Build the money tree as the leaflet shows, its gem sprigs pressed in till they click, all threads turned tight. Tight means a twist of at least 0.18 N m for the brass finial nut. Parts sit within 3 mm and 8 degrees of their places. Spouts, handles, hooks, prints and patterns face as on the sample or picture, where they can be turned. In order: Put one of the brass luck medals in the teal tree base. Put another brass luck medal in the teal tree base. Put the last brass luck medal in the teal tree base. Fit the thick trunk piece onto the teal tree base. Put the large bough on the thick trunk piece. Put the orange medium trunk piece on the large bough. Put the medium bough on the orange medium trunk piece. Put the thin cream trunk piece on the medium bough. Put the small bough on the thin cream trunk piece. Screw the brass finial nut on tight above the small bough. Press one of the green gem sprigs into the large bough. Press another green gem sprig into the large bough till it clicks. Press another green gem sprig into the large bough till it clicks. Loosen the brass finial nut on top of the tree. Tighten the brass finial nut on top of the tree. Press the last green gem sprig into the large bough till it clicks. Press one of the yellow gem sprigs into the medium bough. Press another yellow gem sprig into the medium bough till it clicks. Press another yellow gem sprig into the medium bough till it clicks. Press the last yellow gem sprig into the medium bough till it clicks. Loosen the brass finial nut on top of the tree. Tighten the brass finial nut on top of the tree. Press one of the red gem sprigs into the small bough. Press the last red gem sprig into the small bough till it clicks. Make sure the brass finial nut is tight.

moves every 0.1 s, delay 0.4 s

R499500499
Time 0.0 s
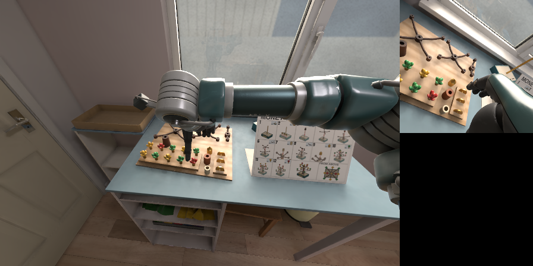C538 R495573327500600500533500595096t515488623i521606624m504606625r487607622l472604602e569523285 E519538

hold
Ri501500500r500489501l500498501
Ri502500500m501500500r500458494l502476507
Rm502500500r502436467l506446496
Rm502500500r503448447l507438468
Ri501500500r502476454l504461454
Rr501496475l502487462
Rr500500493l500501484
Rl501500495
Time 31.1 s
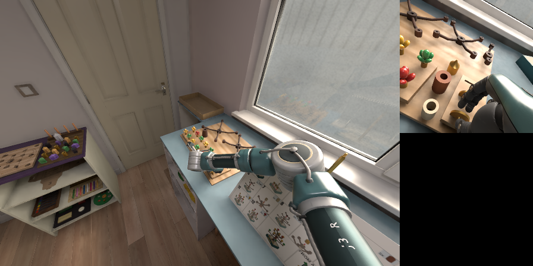C538 R514649360493598520589496546014t515531624i524560626m506562625r490540566l479539559e556566298 E519538

Rt500500499i499498499m500495500
Rt500505498i498495498m500499498
R499498499t501511496i498492497m500497497r500500498l500500498
R499490499t502518494i497489496m499494496r500500497e504501499
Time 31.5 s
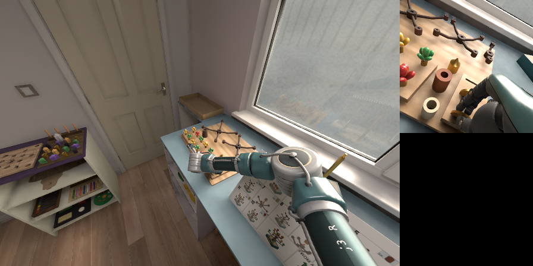C538 R514651360493598520589496546005t515535624i524554626m506557625r490540566l479539559e557570297 E519538

R499479499t502520493i497488496m499493497l501500497e508499498
R500466499500499500500r500500497l501501497
R501455500500497500500m500492496r500500497
R504448500500496500500l500500498
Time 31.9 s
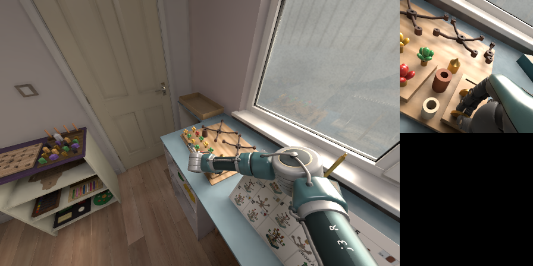C538 R514650360493598520589496546001t515537624i524552626m506553624r490540566l479539559e557569297 E519538

R506446500499495500500r500500497l500500498
R509445501500495500500e516464493
R513446501500495500500t504518493r500501497l500501498
R520448501500494500500
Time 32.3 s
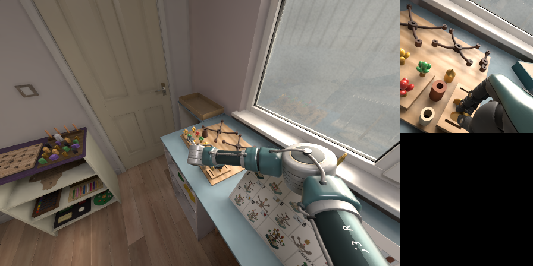C538 R515637360493598520588496548000t514538624i524551626m506554625r490540562l479540555e562565296 E519538

R527453502500494500500
R537462503500494500500r500501498l500501498e530482481
R545472504500494500500e534486477
R551485504500494500500e536495475
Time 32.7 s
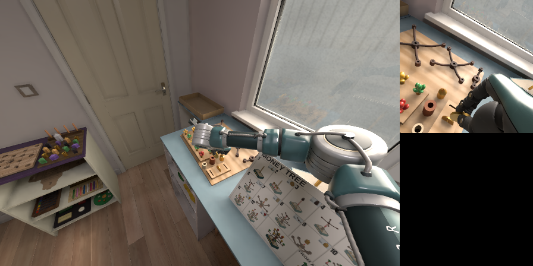C538 R518616360492598520584496554000t514538624i524551626m507554625r490540559l479540553e570550293 E519538

R553497503500494500500r499501499e535503475
R554504501500494500500e534507473
R553506498500493500500e532509472
R553506494500493499500e531510470
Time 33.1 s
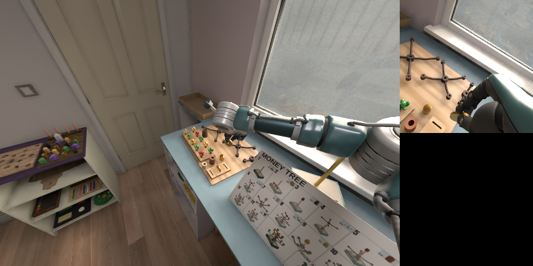C538 R534596362489598519578496562000t515538624i524551626m507554625r490542557l478541551e584541284 E519538

R553505490500494499500e530510467
R552506485500494500500e529509463
R551507481500494500500e526508462
R549506477500494500500e524508460
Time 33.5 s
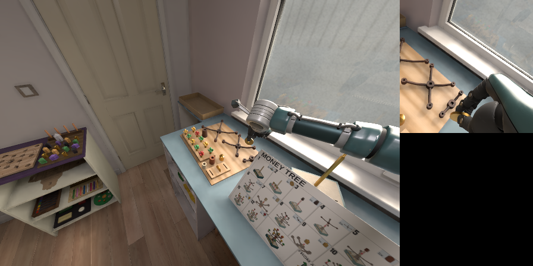C538 R558597363487598517572497570000t515538624i524551626m507554625r490542556l478541551e598543272 E519538

R547505474500494500500e522509457
R545507471500494500500e519510457
R543510469500494500500e516512457
R541517470500494500500e512513462
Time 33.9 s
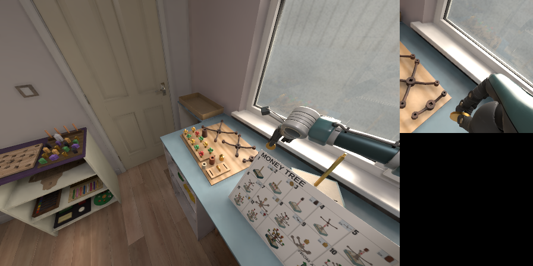C538 R581600357486598516565496576000t515538624i524551626m507554625r490542556l478541551e611547256 E519538

R539524472500494500500e509513465
R533534476500495500500e506513473
R525542481500495500500t505519492r500501500
R516548486499495499500
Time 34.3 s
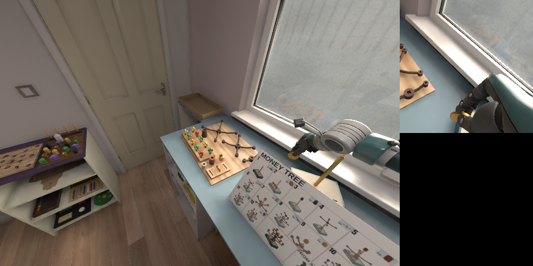C538 R602603345485598515557496582000t515538624i524551626m507554625r490542556l478541551e619551238 E519538

R510549491500495499500
R505541495500496500500
R501530497
R498515498
